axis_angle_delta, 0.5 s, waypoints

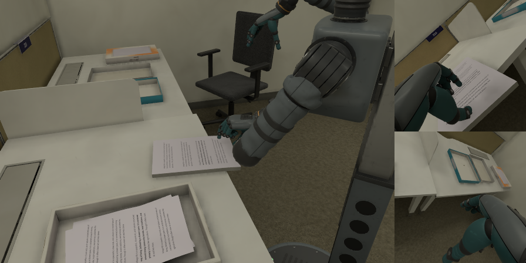R 358 -281 1078, 0 0 -100, 100 0 0, 96, tips 15 -12 123, 21 106 124, 4 106 125, -13 107 122, -28 104 102. L 363 0 807, 40 15 -90, -84 -32 -43, 29, tips 15 -17 124, 15 -77 125, 6 -44 74, -10 -40 66, -21 -39 60. Camera -34 809 1369, 47 -72 -51, -85 -53 -3

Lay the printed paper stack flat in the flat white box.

right position: 0.1 -0.1 0.0; rotation: -0.29 -0.96 -0.01 0.1; thumb: 0.0 0.0 0.0
left position: -2.1 -1.8 -2.7; rotation: 0.36 -0.93 0.03 19.8; gripper: 3.0; thumb: 0.0 0.1 0.0; index: 0.0 -0.1 0.0; middle: 0.0 0.0 0.0; ring: 0.0 0.0 0.0; little: 0.0 0.0 0.0
